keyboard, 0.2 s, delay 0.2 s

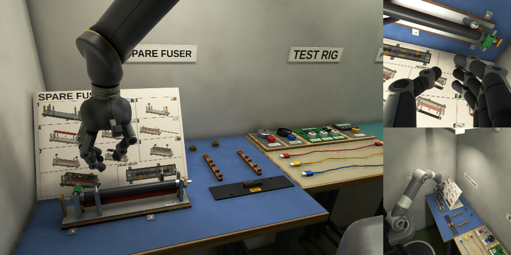R -211 310 523, -14 98 16, -88 -5 -47, 22, tips 0 -23 176, 30 21 178, 0 22 178, -30 22 178. Camera 440, 1 39 92, 100 -3 0

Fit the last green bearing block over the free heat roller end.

> a1
